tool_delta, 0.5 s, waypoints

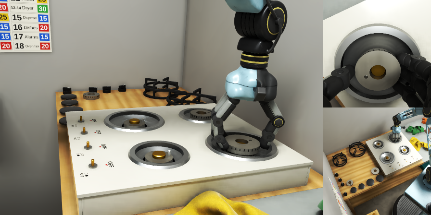R 209 287 699, -1 100 2, -99 -1 11, 83, tips 0 -53 176, 30 45 178, 0 54 178, -30 43 178. Camera 365, 1 30 95, 100 -4 0

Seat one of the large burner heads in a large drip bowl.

R500502480500500500516t500490500i500512500m500509500r500513500
